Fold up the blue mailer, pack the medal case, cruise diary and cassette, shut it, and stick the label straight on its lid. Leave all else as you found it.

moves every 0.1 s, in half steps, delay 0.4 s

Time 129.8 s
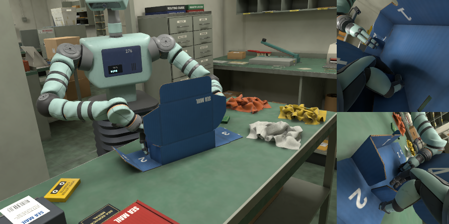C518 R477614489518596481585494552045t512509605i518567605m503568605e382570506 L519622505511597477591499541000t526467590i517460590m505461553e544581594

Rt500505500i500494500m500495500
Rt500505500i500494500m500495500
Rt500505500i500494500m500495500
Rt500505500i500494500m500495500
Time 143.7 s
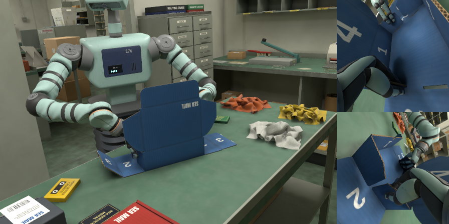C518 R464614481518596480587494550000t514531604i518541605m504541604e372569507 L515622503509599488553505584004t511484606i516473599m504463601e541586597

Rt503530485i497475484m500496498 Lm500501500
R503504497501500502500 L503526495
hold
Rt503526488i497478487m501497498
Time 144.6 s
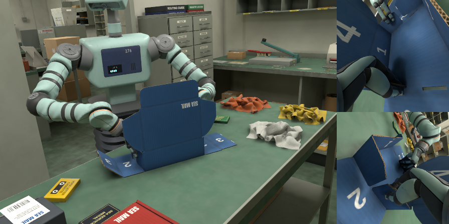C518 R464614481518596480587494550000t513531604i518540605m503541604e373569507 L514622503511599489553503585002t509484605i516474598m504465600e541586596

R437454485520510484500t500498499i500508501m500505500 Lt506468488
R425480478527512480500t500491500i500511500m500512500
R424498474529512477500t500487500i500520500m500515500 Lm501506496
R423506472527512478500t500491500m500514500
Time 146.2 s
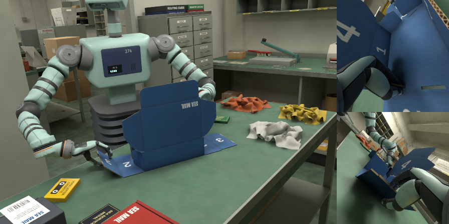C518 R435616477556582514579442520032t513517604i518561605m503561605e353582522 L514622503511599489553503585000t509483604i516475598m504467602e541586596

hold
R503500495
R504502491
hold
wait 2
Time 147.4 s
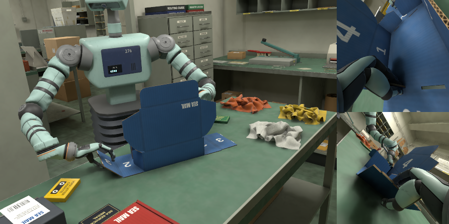C518 R436618477556582514579443520031t513517604i518561605m503561606e355582521 L514622503511599489553503585000t509483604i516475598m504467602e541586596

Rt499504500i500492499m500494500
Rt499505500i500493500m500494500
Rt500505500i500493500m500494500
Rt500505500i500495500m500494500
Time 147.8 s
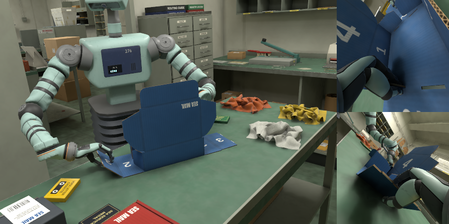C518 R436618477556582514579443520018t513522605i518553606m503553606e355582521 L514622503511599489553503585000t509483604i516475598m504467602e541586596

Rt500506500i500496499m500495499
Rt500504500m500498499
Rt501509497i499493498m501496498
Rt502518492i499487494m501493496
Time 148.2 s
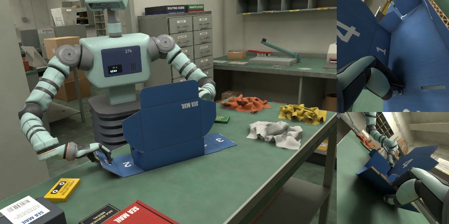C518 R436618477556582514579443520006t513527605i518546606m503547606e355582521 L514622503511599489553503585000t509483604i516475598m504467602e541586596

Rt503526487i498481490m501489494
hold
R505498496499500502500m501489494
R510486499496498509500i497483491
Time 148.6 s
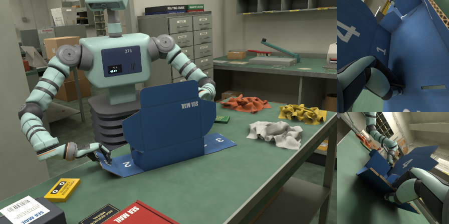C518 R436617477556582514579443520001t513530605i518543606m503545606e355582521 L514622503511599489553503585000t509483604i516475598m504467602e541586596

R517474501497498518500t504525488
R520472503496496522500
R524470503496494522500
R528468504493494527500
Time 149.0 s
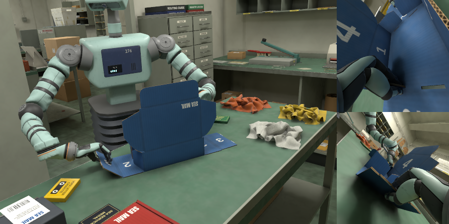C518 R437617477555582513580443520000t512532604i518541605m503544605e355582521 L514622503511599489553504585000t509483604i516475598m504467602e541586596

R531468508492494529500
R534470509492494531500
R532472509491494532500
R531476508491494528500
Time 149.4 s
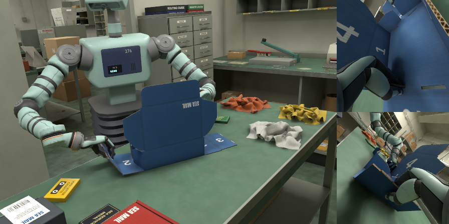C518 R440612478542590512586456525000t513532604i518541605m506543605e354576517 L514622503511599489553504585000t509483604i516475597m504467602e541586596

R534480509493496525500 L501522498497500503500
R534482511492498523500
R535482513494498523500
R537484514494496523500t505526488
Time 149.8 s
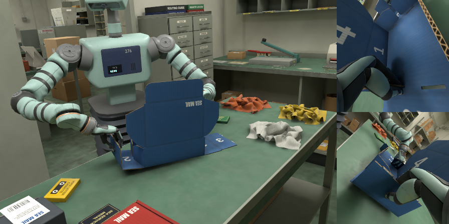C518 R445606480519598505593480531000t513532604i518541605m506543605e358566509 L514622503510599489553504584000t509483604i516475597m504467602e541586596

R539486514492496523500 L501522496
R549490517491496528500
R556492521492496529500
R558494521491498532500
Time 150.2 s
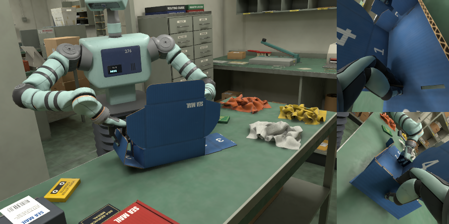C518 R450602482500600499594501533000t512531604i518541605m506542605e365558504 L514622503510599488553505584000t508483603i516475597m504467602e541586597

R551498518491498528500
R530500510496498514500
hold
hold
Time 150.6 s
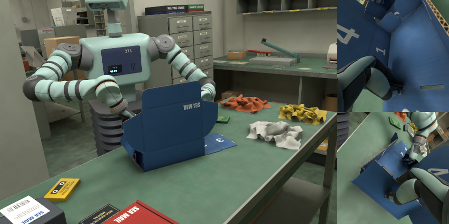C518 R459599486479597491591522535000t513532604i518541605m506542605e379551499 L514622503510599489553504585000t508482603i516475598m504467602e541586596

R491500490503500495500t505523489i498484492
R480498483505500488500t502511496i499493497m499496498
R471496479510500478500t500499500i500500499m500501500
R460492476513502471500i500501500
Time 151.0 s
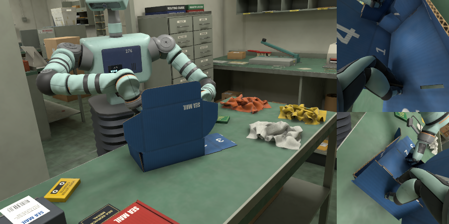C518 R465598489467593486587536534000t513532604i518541605m506542605e390547499 L514622503510599489553504585000t508482603i516474598m504467602e541586596

R455488475513504467500t500498500i500501500m501501500
R458486477513506467500t500498500i500502500m501502500
R460482478512508469500t500497500i500503500m501504500
R463478480510508470500t500491500i500513500m500511499
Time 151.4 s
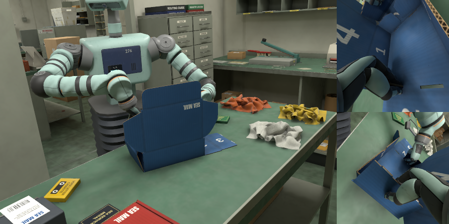C518 R461598487476596490590526535000t513531604i518542605m505543606e383550499 L514622503510599489553504585000t508482603i516474598m504467602e541586596

R463476481510508470500t500486500i500516500m499512499
R461478480509510468500t500483500i500520500m499519500
R456484477509512468500t500482500i500520500m498520500
R449494475508514471500t500483500i500519500m498517501
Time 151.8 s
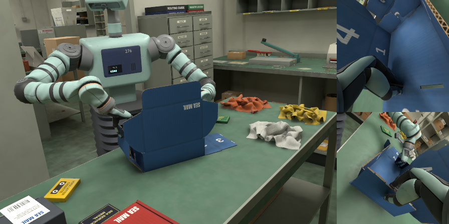C518 R452595482500600499595500532004t513528604i518544605m506545606e366555502 L514623503510599489553504585000t508482603i516474598m504467602e541586596

R442512473506516471500t500489500m498513500
R440530472506516471500t500495500
R447552474507518473500i500502500
R457564481504518478500e479552548
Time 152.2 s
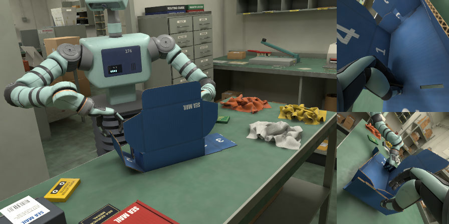C518 R444589479525597505594475524040t513512604i518565605m505564605e353559508 L514623503510599489553504585000t508482603i516474598m504467602e541586596

R478544490502512487500e487530529
R496516495
R503504497
hold
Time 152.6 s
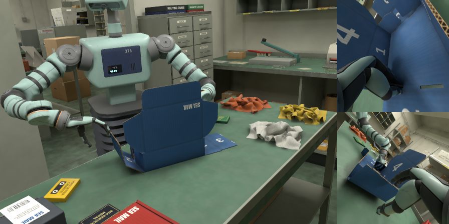C518 R431595473546589505588454511063t513501605i518577605m504577605e343568519 L514623503510599489553504585000t508482603i516474598m504467602e541586596

hold
hold
hold
R504500499
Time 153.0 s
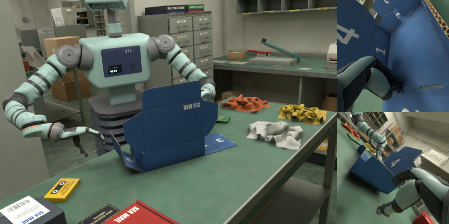C518 R428601472552585503585448506063t513501605i518577605m503577605e341572522 L514623503510599489553504585000t508482603i516474598m504467602e541586596

hold
R503500497
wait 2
R528506496 L501522498
R554512499 L501524498
R559504508500494494500
R553494518501488489500
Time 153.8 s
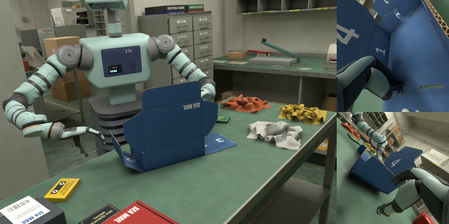C518 R428601472552586503585448506063t513501605i518577605m503577605e341572522 L514623503510599489553504585000t508482603i516474598m504467602e541586596

R540494515500484492500
R526500511501482496500
R519502507501480498500
R519504507502480499500
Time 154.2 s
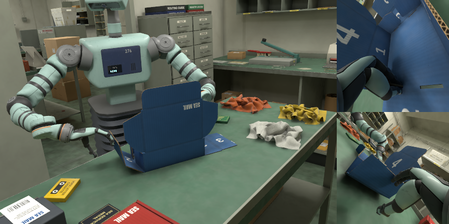C518 R437602473553585505584447507063t513501605i518577605m503577605e347575520 L514623503510599489553504585000t508481603i516474598m504467602e541586596

R528508511500486500500
R537512514500492500500
R542514515
R542514515500496500500
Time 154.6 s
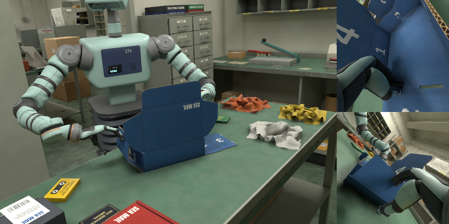C518 R443602477556582512580443518063t513501605i518577605m503577605e353577518 L514623503511599489553504585000t508481603i516474598m504467602e541586596

R549510517500494500500
R554506520501492502500
R544502516499492504500
R532500511498496507500
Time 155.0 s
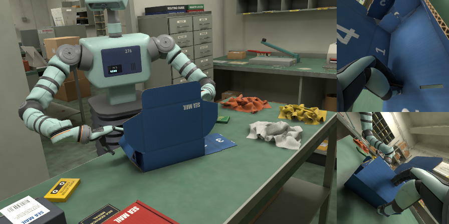C518 R449603480555582517578442524063t513501605i518577605m503577605e359579517 L514623503511599489553504585000t508481603i516474598m504467602e541586596

R530500510496496509500e514486485
R528502509497496511500
R520506505494498516500
R515508502490500524500
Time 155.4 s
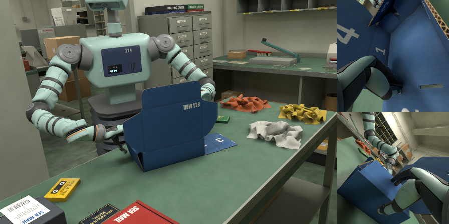C518 R460605485553582519577443529063t513501605i518578605m503577605e366580515 L514623503510599489553504585000t508481603i516474598m504467602e541586596

R513510500489500528500
R510510499491500526500
R508506498494500516500
hold
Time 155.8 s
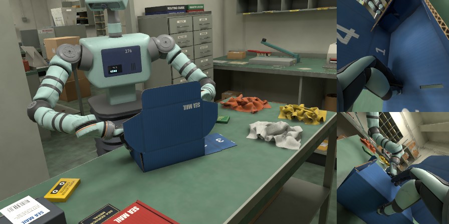C518 R465606488545587518581451532063t513501605i518578605m503577605e369577512 L514623503511599489553504585000t508481603i516474598m504467602e541586596

hold
R503506497497500511500t500503500i500498500m500497500 L499520498
R508510498492500523500t500505500i500496500m500495500 L499518498
R508508498491500526500i500496500 L499514498
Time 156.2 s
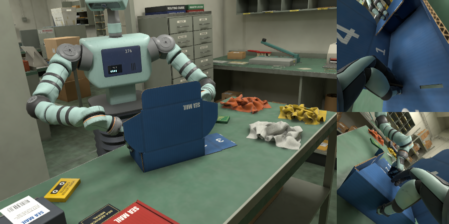C518 R466608488530595511588468535063t513501605i518578605m504577605e371572508 L514623503510599489553504585000t508481603i516474598m504467602e541586596

R504508499491500526500t500505500i500495500m500495500 L499512498
R499510498489500526500t500499500i500495500m500495500
R499510498491500526500t500499500i500495500m500495500
R498510499492500523500i500495500m500495500
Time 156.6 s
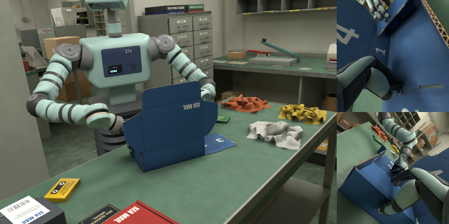C518 R466609488521597508590477536060t513503605i518576605m504576605e373569507 L514623503510599489553504585000t508481603i516474598m504467602e541586596

R498512499492500517500t500506500i500497500m500498500
R496512499491498511500t500508500i500497500
R494510500490498507500
R493510498486500502500t500507500i500495500m500497500
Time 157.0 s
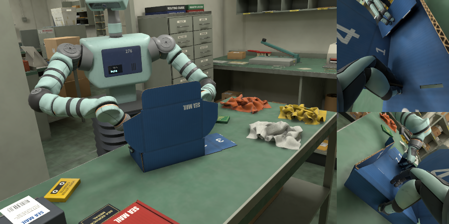C518 R466611488502600501593498537054t513505605i518571605m504573605e378563503 L514622503510599489553504585000t508481603i516474598m504466602e541586596

R491510498484500496500t500505500i500494500m500496500
R492510500481498491500t500505500m500496500
R492508500477496486500t500504499i500494499m500496499
R490506501480498481500t500504499i500494499m500496500
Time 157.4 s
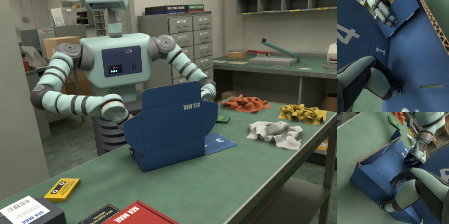C518 R465614488493600493592509537046t513511605i518569605m504571605e380562502 L514622503510599489553505585000t508481603i516474598m504466602e541586597

R487508500481498476500t500504499i500494499m500496500
R486510496479498479500i500494500
R484510494479500485500t500503500i500494500m500498500
R491506496487500491500i500494500m500498500
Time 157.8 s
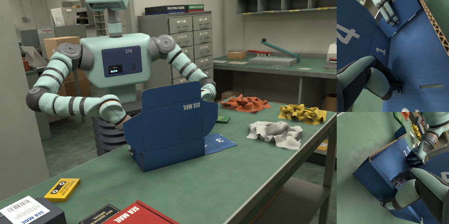C518 R464616487500598479592509537037t513516604i518566605m504567605e374564504 L514622503510599488553505585000t508481603i516474598m504466602e541586597

R497502497t500504500i500493499m500497500
Rt500504500i500492499m500496500 L500512500
Rt500506499i500491499
Rt500506498i499490498m500496499
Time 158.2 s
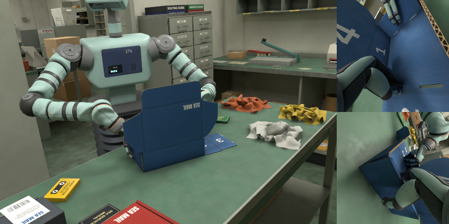C518 R462618487514592464593500537030t513520604i518563605m504563605e365569509 L514622503510599488553505585000t508481603i516474598m504466602e541586597

Rt500506498m500496499
R495502497499500498500i499490498m500496499
R495502497502500487500t501505499i500490498m500496499
R493500496505500476500t501506499i500489498
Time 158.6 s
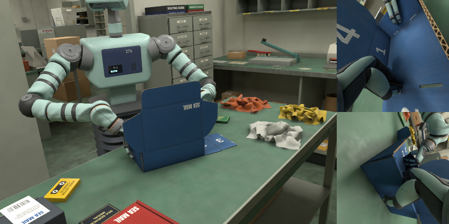C518 R462618487516591462593499538024t513524604i518561605m504561605e364570509 L514622503510599488553505584000t508480603i516473598m504466603e541586597

R493500496506502469500t501507498i500489498m500496499
R492500494504502470500t501510497i500486496m500493498
R494500495503502482500t502511497i499485496m500492498
Rt502511497
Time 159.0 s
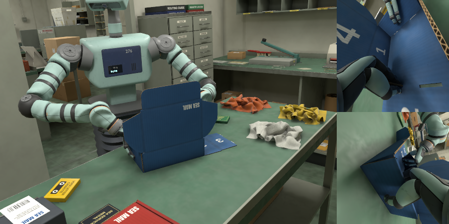C518 R462618487520591463592495538020t513527603i517560605m504560605e362571510 L514622503509599488553505584000t508480603i516473598m504466603e541586597

R499498496501500498500t503511496i499484495m500491497
Rt503513495
Rt503514495i499483495m500491497
R498498499t503514495m500490497
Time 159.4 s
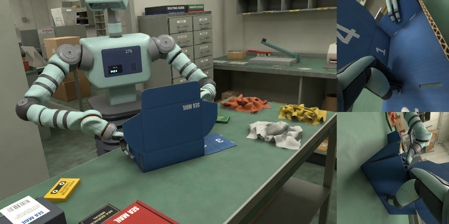C518 R461618486536587466590477536018t512528602i518559605m504560605e357575515 L514622503510599488553505584000t508480603i516473598m504466603e541586597

R498498499499500502500t503515495i499482495
R499498498495500512500t504516494
R501500498494500523500t504517493i500482494m500491497
R501500498492500529500
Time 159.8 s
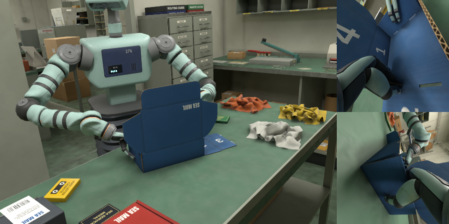C518 R461618486537586466590476537017t512529602i518559605m504559605e357575515 L514622503509599488553505584000t508480603i516473599m504465603e541586597

R501500498490500530500t503519492i499481493m500491497
R501502496490500530500
R499504496493500525500t502522490i498481493 L500512500
R494504495501500504500t502523489i499481493
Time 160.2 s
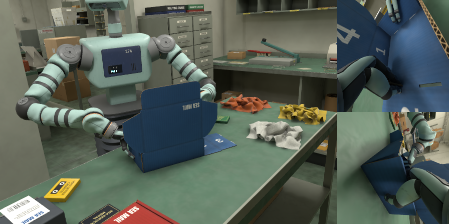C518 R461618486532588464591482537015t513529602i518557605m503557605e359573513 L514622503510599488553505584000t508480603i516473599m504465603e541586597

R492504494509500481500t502525488i499481493
R490504493512502469500
R492502494511502468500
R494500495511500468500
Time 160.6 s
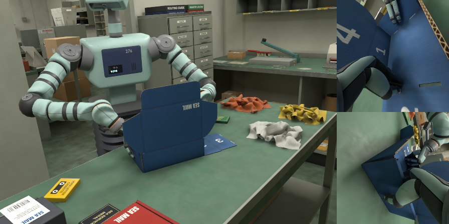C518 R462618486513589457592506538015t514528603i518556605m503555604e365569509 L514622503509599488553505584000t508479603i516473599m504465603e541586597

R496500495512500469500t504523489i500480493m501490497
R499498498507502481500
R502498499502502493500m501490497
hold
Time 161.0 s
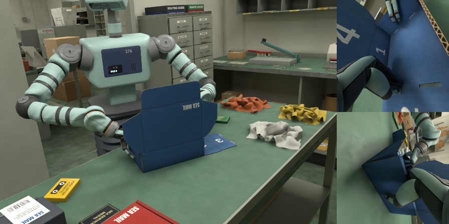C518 R461618485530588464591485538009t513532602i517553604m503554604e359573512 L514622503510599488553505584000t508479603i516473599m504465603e541586597

hold
hold
hold
R501496502
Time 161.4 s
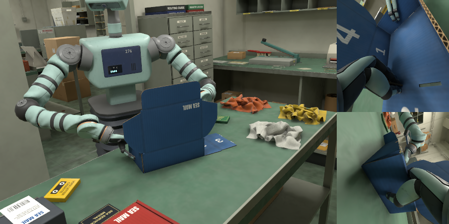C518 R460618485542585468588470536004t512533601i516549604m504552604e356576516 L514622503510599488553505584000t508479603i516473599m504465603e541586597

R499496504
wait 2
R501498504490500503500
R501500504479502508500t504517493i501488495m500494497
R502502506476504509500t503513495i502490496m499495497
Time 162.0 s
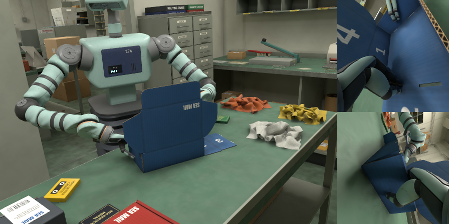C518 R460618485542585468588470536004t512533602i516549604m504551604e356576516 L514622503510599488553505584000t508479603i516473599m504465603e541586597

R502502506476504511500t503511496i502492497m499496498
R502504506478502511500t503509497i501493498
R503508503478502511500t502507498i499494498m500496499
R502514501483504507500i499495498m500497498
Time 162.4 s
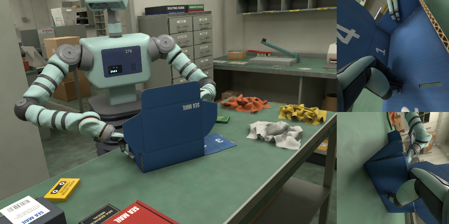C518 R460618485538583459590477538004t512533602i516549604m504551605e356575515 L514622503510599488553505584000t508479603i516473599m504465603e541586597

R501520502490502503500t501510497i499494498m501496499
R500526500494500500500i500492498
R500532500t501509497
hold
